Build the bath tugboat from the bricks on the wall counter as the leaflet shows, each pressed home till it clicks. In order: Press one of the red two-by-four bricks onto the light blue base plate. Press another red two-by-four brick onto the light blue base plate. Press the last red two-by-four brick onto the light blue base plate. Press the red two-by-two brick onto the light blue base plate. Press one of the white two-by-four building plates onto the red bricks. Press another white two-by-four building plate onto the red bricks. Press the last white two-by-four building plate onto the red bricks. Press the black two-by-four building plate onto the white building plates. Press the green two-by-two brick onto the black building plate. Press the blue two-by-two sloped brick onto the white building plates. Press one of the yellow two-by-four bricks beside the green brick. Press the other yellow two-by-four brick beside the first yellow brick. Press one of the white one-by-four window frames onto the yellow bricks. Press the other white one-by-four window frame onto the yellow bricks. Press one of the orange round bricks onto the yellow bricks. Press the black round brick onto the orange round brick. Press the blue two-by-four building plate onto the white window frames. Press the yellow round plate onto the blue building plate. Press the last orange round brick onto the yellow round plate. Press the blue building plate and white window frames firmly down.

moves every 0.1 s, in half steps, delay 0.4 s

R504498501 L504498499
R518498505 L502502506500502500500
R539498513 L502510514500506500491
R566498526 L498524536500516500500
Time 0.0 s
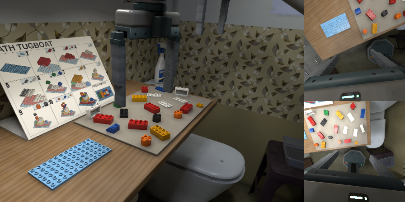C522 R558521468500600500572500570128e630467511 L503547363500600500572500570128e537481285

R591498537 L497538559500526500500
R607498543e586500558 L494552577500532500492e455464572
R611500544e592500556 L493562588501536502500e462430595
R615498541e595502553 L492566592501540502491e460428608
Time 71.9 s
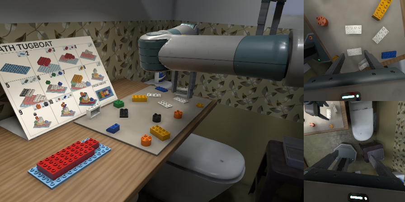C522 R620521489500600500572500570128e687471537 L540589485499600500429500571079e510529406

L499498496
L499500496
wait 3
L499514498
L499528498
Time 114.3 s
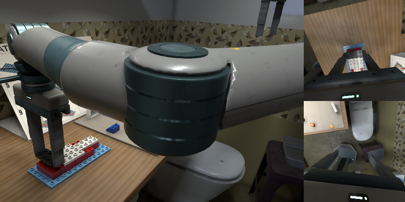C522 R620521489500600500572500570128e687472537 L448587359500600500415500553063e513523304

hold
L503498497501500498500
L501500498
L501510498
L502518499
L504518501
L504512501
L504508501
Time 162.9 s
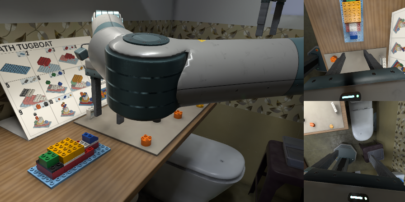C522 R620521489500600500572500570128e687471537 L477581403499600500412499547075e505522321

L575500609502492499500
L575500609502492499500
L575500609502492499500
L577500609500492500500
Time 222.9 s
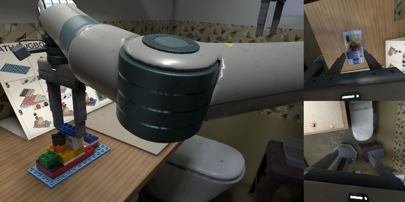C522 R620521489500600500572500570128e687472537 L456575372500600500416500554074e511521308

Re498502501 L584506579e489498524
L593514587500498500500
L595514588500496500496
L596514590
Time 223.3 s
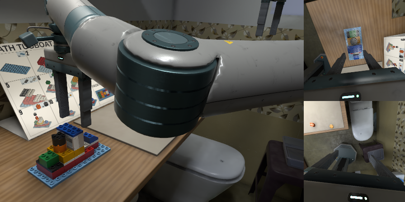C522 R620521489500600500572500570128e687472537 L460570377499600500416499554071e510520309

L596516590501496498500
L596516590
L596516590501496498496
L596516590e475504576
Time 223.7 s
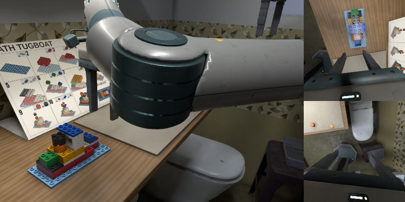C522 R620521489500600500572500570128e687472537 L476572392499600499415499553067e508520313

L596516590e476504580
L596516590502498499500e478504586
L596516590500496500496
L595516588
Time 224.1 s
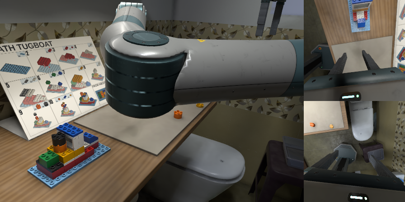C522 R620521489500600500572500570128e687472537 L492575407499600500414500551063e504522323

L596516590
L595516588502498499500
L595516588502496499496
L595516588e502512618
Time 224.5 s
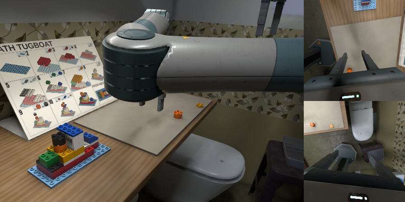C522 R620521489500600500572500570128e687472537 L508579423499600500413500549059e500523338

L596516590e508508623
L596516590501498498500
L594516589502498499496
L594516589502496499500
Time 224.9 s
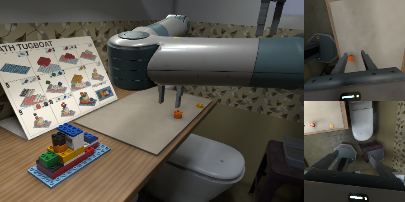C522 R620521489500600500572500570128e687472537 L525582439499600500412499548055e498525357

L593516587
L592516585500496500500
L580514572500498500497
L560514555502498499500
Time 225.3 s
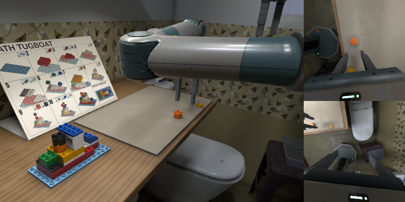C522 R620521489500600500572500570128e687472537 L541585455500600500411500546051e500527379

L535512533
L517508514
hold
hold
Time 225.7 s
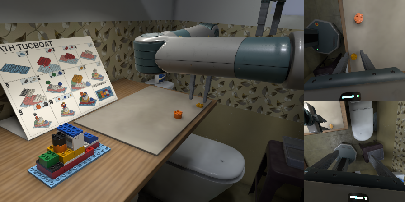C522 R620521490500600500572500570128e687472537 L556588469499600499411500545048e507529400

hold
hold
hold
hold
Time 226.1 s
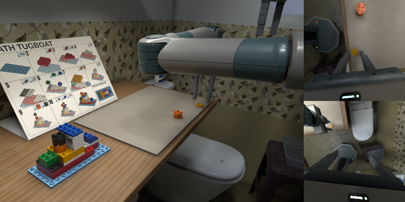C522 R620521489500600500572500570128e687472537 L559589472500600500410500544048e509531405

hold
hold
L499498498
L497498497
hold
L499498498
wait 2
L499514498
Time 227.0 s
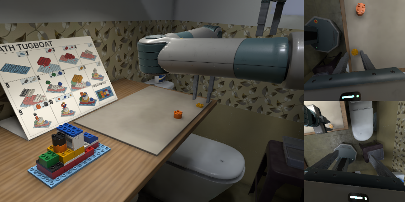C522 R620521490500600500572500570128e687472537 L559589472500600500410500544048e509531404

L498528499
L498536499
L499530498
L499518498
hold
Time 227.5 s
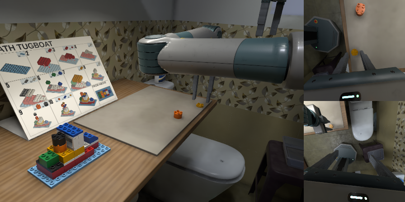C522 R620521490500600500572500570128e687472537 L559590472500600500410500544048e509531404

hold
hold
L501498498500500500486
hold
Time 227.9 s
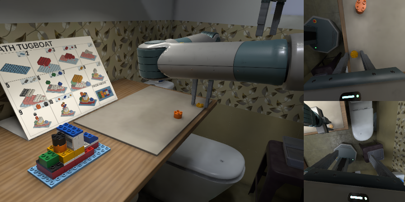C522 R620521490500600500572500570128e687472537 L559596473500600500410500544048e509534404

hold
hold
L502498499500500500466
hold
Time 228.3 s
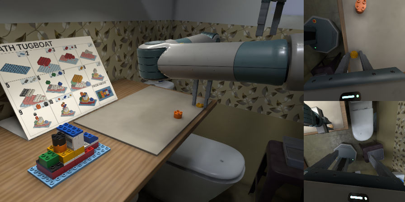C522 R620521490500600500572500570128e687472537 L559596473500600500410500544034e509534404

hold
hold
L499486496
L499462496
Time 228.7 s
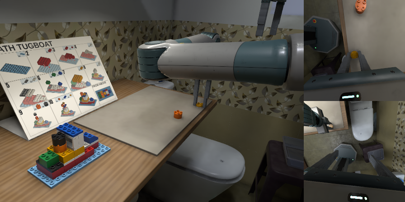C522 R620521489500600500572500570128e687472537 L559596473500600500410500544030e509534404

L485446484500494500500
L466446462500484500500e477462457
L442458438500474500500
L421470419500468500500
L410476410500464500500
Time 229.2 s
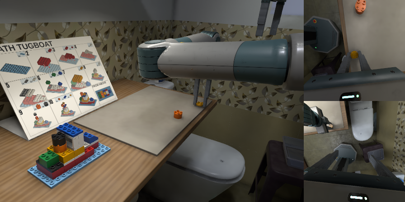C522 R620521490500600500572500570128e687472537 L559594473500600500410500544031e509533404

L407480405498462501500
L407480405498462501500
L407480407498462501500
L407480407500462500500
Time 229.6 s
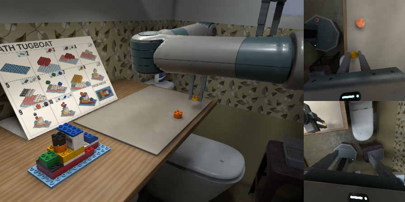C522 R620521490500600500572500570128e688472537 L550586464500600501405500533031e504528393

L407480407500462500500
L407480407500460500500
L407480407498460501500e505484392
L407480407498462501500
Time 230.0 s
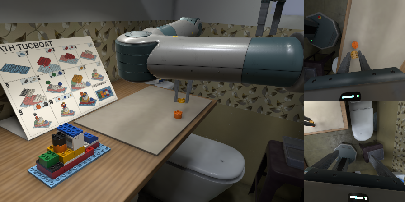C522 R620521489500600500572500570128e688472537 L533583448500600500401500510031e499526371

L409480406498462501500
L409478406501462502500
L407478407501462502500
L407478407499462502500
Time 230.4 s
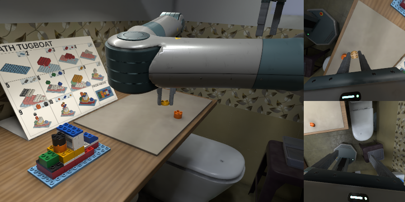C522 R620521489500600500572500570128e688472537 L517579432500600501401500486031e498524349

L407480407498462501500
L407480407498460501500
L407480407498460501500
L409478406499462502500
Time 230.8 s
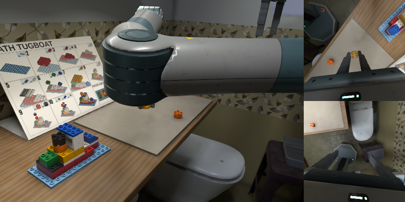C522 R620521489500600500572500570128e687472537 L500576416500600501407501464031e502522331

Re498502501 L410478408499462502500e518488457
L410478408501462502500
L410478410501462502500
L416482415499464502500
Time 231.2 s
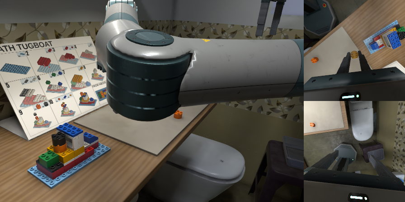C522 R620521489500600500572500570128e687472537 L483573399501600500418501443031e506521319

L428486426499470502500
L448498447499478502500
L472510471499488502500
L490516488
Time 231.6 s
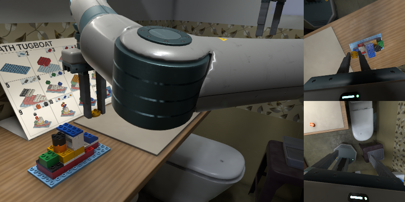C522 R620521489500600500572500570128e687472537 L467569383501600501434501425031e509520311

hold
L502504499
hold
hold
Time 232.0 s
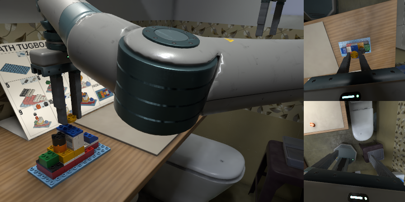C522 R620521489500600500572500570128e688472537 L456569373500600501446501416031e510520309

hold
hold
hold
hold
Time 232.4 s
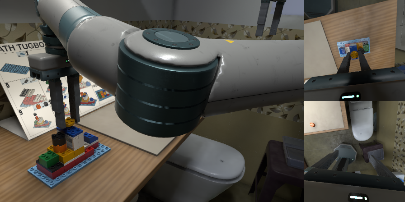C522 R620521489500600500572500570128e688472537 L456571372500600500446500416031e510520308

L504496501
L505496503
L506496505
L505496503
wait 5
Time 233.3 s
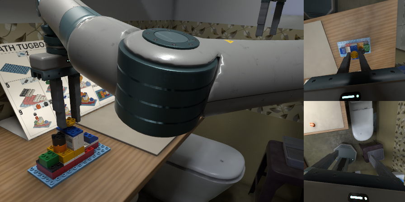C522 R620521489500600500572500570128e688472537 L456571373500600500446500416031e510520309

L504498499493498504500
L503500497488498508500
L504506499488500508500
L504510499
L504512499
L504508499
L504506499
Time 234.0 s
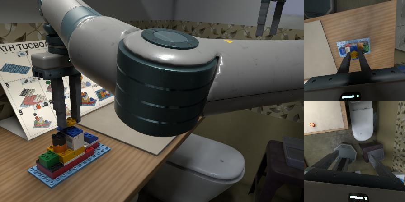C522 R620521489500600500572500570128e688472537 L456571372498600497447496416031e510520309

L502506499
L502510499
L502516499
L502522499
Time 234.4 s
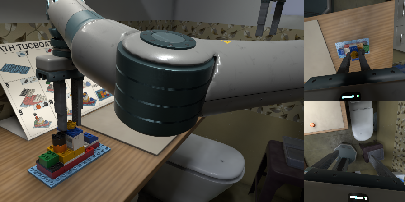C522 R620521489500600500572500570128e688472537 L456573372496600494446493416031e510521309

L502524499
L502524499
hold
L502524499
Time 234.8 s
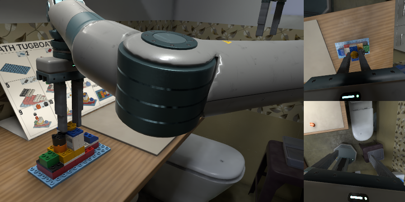C522 R620521489500600500572500570128e687472537 L456574372496600494446492416031e510521309

L502522499
L502512499
L502502499
L502500499
hold
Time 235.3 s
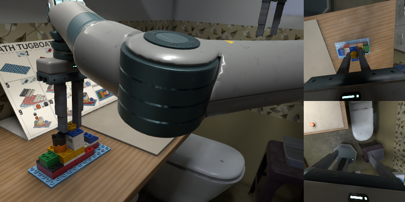C522 R620521489500600500572500570128e687472537 L456574372495600494446493416031e510521309

hold
hold
hold
L502500499498500501511
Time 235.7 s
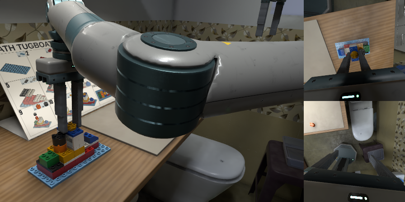C522 R620521489500600500572500570128e687472537 L456574372496600494446493416031e510521309

hold
hold
hold
L504494501
L504486501506500498500
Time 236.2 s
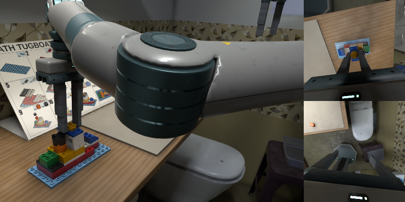C522 R620521489500600500572500570128e687472537 L456574372496600494446493416038e510521309

L505476503509500495500
L502472501511500495500
L501476502509500495500
L500484500
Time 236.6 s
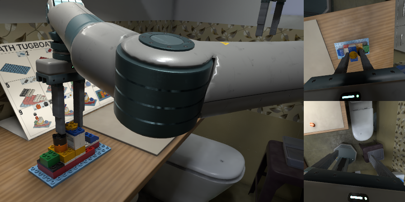C522 R620521489500600500572500570128e688472537 L456575372496600493446492416042e510521310

hold
hold
L504498501500500500460
L504498501500500500460
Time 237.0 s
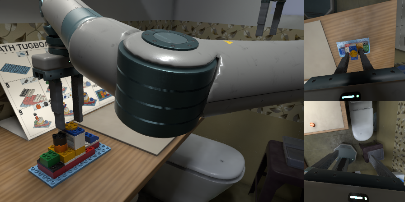C522 R620521489500600500572500570128e688472537 L456571373499600499446498416042e510520309

L504498501500500500464
hold
L502498499
L502502499
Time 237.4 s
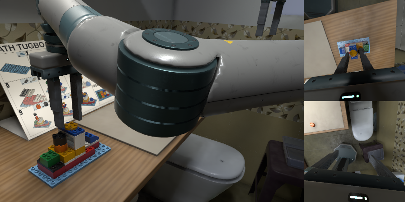C522 R620521489500600500572500570128e688472537 L456570373500600500446500416036e510520309

L502508499
L502514499
L504516499
L504520501
L502524501
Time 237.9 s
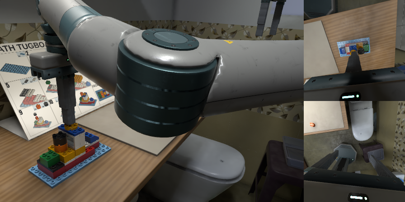C522 R620521489500600500572500570128e688472537 L456570373500600500446500416000e510520309

L502526499
L502524499
L502512499
L502500501
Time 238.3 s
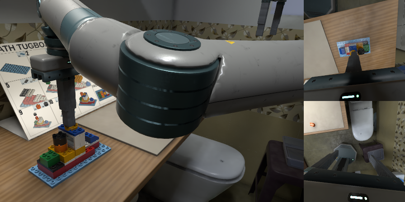C522 R620521489500600500572500570128e687472537 L456572373499600500446499416000e510521308

L504484501501500498500
L504470501
L504468499
hold
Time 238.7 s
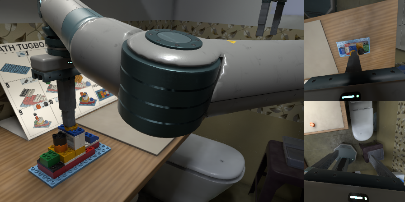C522 R620521489500600500572500570128e687472537 L456572373499600500446499416000e510521309

L504490501
hold
hold
hold
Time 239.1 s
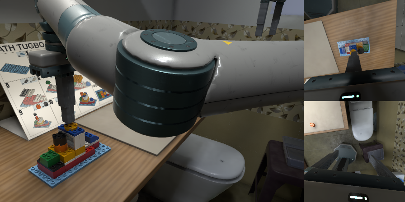C522 R619521489500600500572500570128e687472537 L456569373500600500446500416000e510520309

hold
hold
L504500501
L503506503
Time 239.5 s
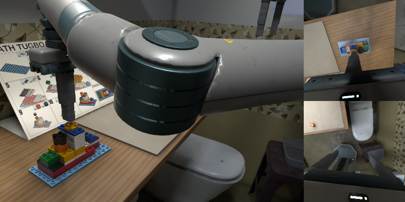C522 R620521489500600500572500570128e688472537 L456568373500600500446500416000e510520309

Re498502501 L502512501e499496502
L502514501
L504512499
L504512499
L502516499
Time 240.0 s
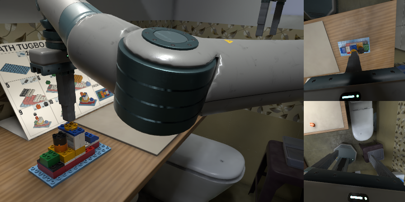C522 R620521489500600500572500570128e688472537 L456568373500600500446500416000e510520309

L502522501
L502526501
L502534501
L502536499
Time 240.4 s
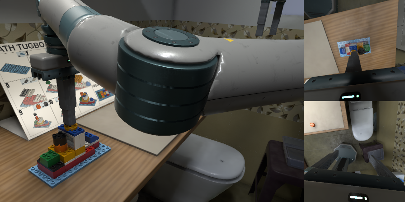C522 R620521489500600500572500570128e688472537 L456571373500600500446500416000e510520309

L502534499
L502518499
L502500499
L502484499
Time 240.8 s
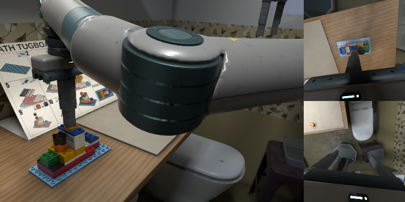C522 R621521489500600500572500570128e687472537 L456572373499600500446499416000e510520309

L504470501
L504468501
hold
hold
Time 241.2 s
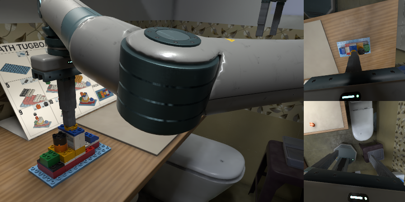C522 R620521489500600500572500570128e687472537 L456572373500600499446499416000e510520309

hold
L502498499
hold
hold
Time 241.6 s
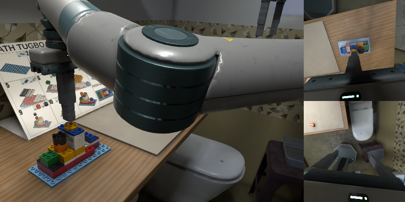C522 R620521489500600500572500570128e688472537 L456568373500600500446500416000e510519309

hold
hold
L508486506
L517480514500502500510
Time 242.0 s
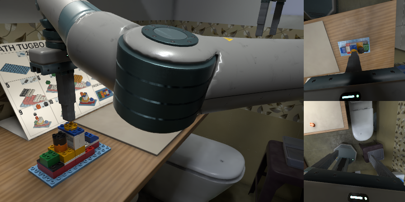C522 R620521489500600500572500570128e688472537 L456568373500600500446500416000e510519309

L542486535500504500508
L567504557500506500500
L588518576500508500500
L594524584500508500510
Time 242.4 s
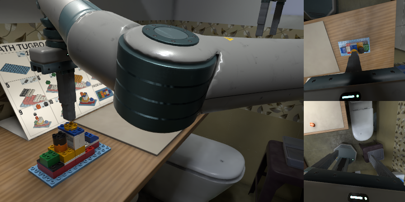C522 R620521489500600500572500570128e688472537 L457567373500600500446500416000e510519309

L597526588500508500500
L597526588500508500505e479506542
L599524587499508498500e479504548
L599524587501508498506e478506553
